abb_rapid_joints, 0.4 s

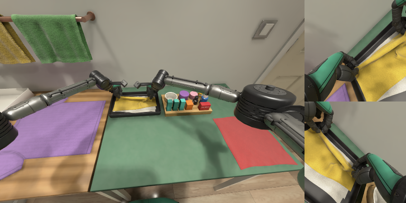R joints 84 23 -90 71 52 -54 50, 655 -49 819, -1 0 -100, 98 18 -1, 0, tips 17 45 121, 23 59 125, 5 55 124, -10 43 56, -22 42 51. L joints 81 32 -84 68 57 -50 35, 678 152 814, -1 1 -100, -98 17 1, 0, tips 19 -50 120, 24 -61 126, 6 -52 123, -10 -43 56, -22 -42 51. Torso joints 227. Base. Head -5 36. Camera 150 -8 1281, 71 -7 -70, -9 -100 1
T_ROB_R: MoveAbsJ [84.1,22.8,-90.2,71.0,52.0,-53.6,49.7], vmax, fine, tool0;
T_ROB_R: g_MoveTo 0.0;
T_ROB_R: Set_thumb [17.0,44.6,121.4];
T_ROB_R: Set_index [23.0,59.1,125.1];
T_ROB_R: Set_middle [5.2,55.5,124.0];
T_ROB_R: Set_ring [-9.9,42.6,56.0];
T_ROB_R: Set_little [-21.8,41.9,50.7];
T_ROB_L: MoveAbsJ [80.6,32.1,-84.2,68.5,56.6,-50.1,35.4], vmax, fine, tool0;
T_ROB_L: g_MoveTo 0.0;
T_ROB_L: Set_thumb [18.8,-50.0,119.7];
T_ROB_L: Set_index [24.0,-61.1,125.8];
T_ROB_L: Set_middle [5.7,-51.8,122.9];
T_ROB_L: Set_ring [-10.1,-42.6,55.7];
T_ROB_L: Set_little [-21.8,-41.6,50.7];
Set_torso [227.3];
Set_base [0.0,0.0,0.0];
Set_head [-5.0,36.1];

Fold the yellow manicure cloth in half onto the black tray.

T_ROB_R: MoveAbsJ [84.8,24.0,-89.7,73.3,52.2,-55.1,50.2], vmax, fine, tool0;
T_ROB_R: Set_thumb [18.1,63.7,112.0];
T_ROB_R: Set_index [20.9,45.4,119.7];
T_ROB_R: Set_middle [5.1,44.9,118.1];
T_ROB_R: Set_ring [-10.0,42.9,56.0];
T_ROB_R: Set_little [-21.0,41.1,51.1];
T_ROB_L: MoveAbsJ [81.1,33.8,-83.9,71.7,56.2,-51.5,36.6], vmax, fine, tool0;
T_ROB_L: Set_thumb [18.8,-64.5,112.2];
T_ROB_L: Set_index [20.9,-44.5,119.5];
T_ROB_L: Set_middle [4.9,-44.0,118.7];
T_ROB_L: Set_ring [-10.5,-42.1,55.8];
T_ROB_L: Set_little [-21.3,-41.2,51.4];
Set_head [-5.0,36.0];
